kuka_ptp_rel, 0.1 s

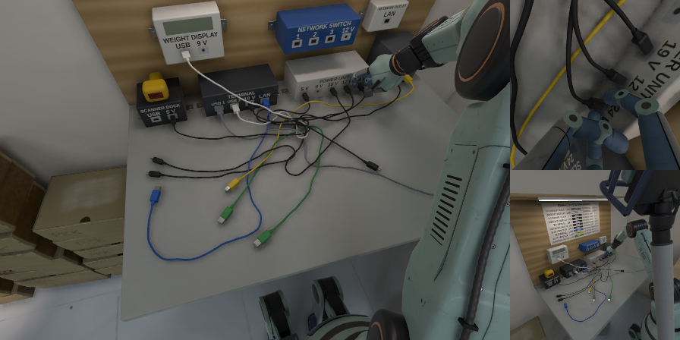R joints 34 29 84 46 37 -68, 590 -296 883, 56 4 -83, 83 6 56, 30, tips 0 29 103, 19 10 147, -17 8 147. Torso joints 133. Base. Head -15 56. Camera 55 192 1371, 54 -14 -83, -26 -97 0

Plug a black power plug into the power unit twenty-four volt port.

GRIP(32.5)
SET_middle({middle_x -0.9, middle_y 1.4, middle_z -0.2})
